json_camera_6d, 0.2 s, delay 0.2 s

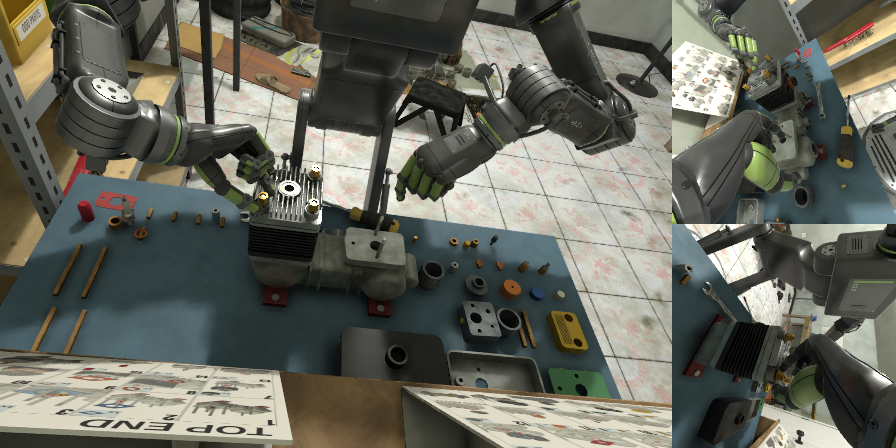R -104 -38 606, 58 71 40, 36 -66 65, 11, tips 15 29 124, 15 65 125, 7 44 74, -9 40 66, -22 39 59. L 143 -53 728, -18 64 75, 94 -12 32, 39, tips 15 -10 124, 15 -84 125, 7 -43 74, -10 -40 66, -21 -39 60. Base. Camera 662, 18 -65 -74
{"right": {"position": [-0.104, -0.038, 0.606], "rotation": [-0.727, 0.237, 0.645, 0.364, -0.664, 0.653], "gripper": 0.011, "thumb": [0.015, 0.029, 0.124], "index": [0.015, 0.065, 0.125], "middle": [0.007, 0.044, 0.074], "ring": [-0.009, 0.040, 0.066], "little": [-0.022, 0.039, 0.059]}, "left": {"position": [0.143, -0.053, 0.728], "rotation": [-0.295, -0.757, 0.583, 0.939, -0.117, 0.324], "gripper": 0.039, "thumb": [0.015, -0.010, 0.124], "index": [0.015, -0.084, 0.125], "middle": [0.007, -0.043, 0.074], "ring": [-0.010, -0.040, 0.066], "little": [-0.021, -0.039, 0.060]}, "base": [0.000, 0.000, 0.000]}

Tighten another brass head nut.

{"right": {"position": [-0.105, -0.040, 0.604], "rotation": [-0.815, 0.248, 0.524, 0.215, -0.710, 0.671], "gripper": 0.011, "thumb": [0.015, 0.029, 0.124], "index": [0.015, 0.065, 0.125], "middle": [0.006, 0.044, 0.074], "ring": [-0.009, 0.040, 0.066], "little": [-0.022, 0.039, 0.059]}, "left": {"position": [0.143, -0.053, 0.728], "rotation": [-0.295, -0.757, 0.583, 0.939, -0.117, 0.324], "gripper": 0.039, "thumb": [0.015, -0.009, 0.125], "index": [0.015, -0.084, 0.125], "middle": [0.007, -0.043, 0.074], "ring": [-0.010, -0.040, 0.065], "little": [-0.021, -0.039, 0.060]}, "base": [0.000, 0.000, 0.000]}
